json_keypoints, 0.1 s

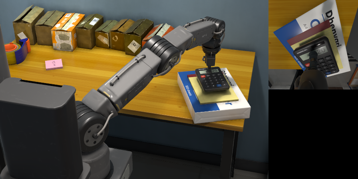R 676 -271 103, 7 2 -100, 23 -97 0, 0. Base. Camera -871 -466 1001, 80 26 -54, 30 -95 -3
{"arm": {"points": [667.1, -273.0, 222.4, 673.6, -261.3, 102.7, 678.1, -280.7, 102.7]}, "base": [0.0, 0.0, 0.000]}

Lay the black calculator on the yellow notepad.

{"arm": {"points": [667.1, -273.1, 217.4, 673.6, -261.3, 97.7, 678.2, -280.7, 97.7]}, "base": [0.0, -0.2, 0.000]}
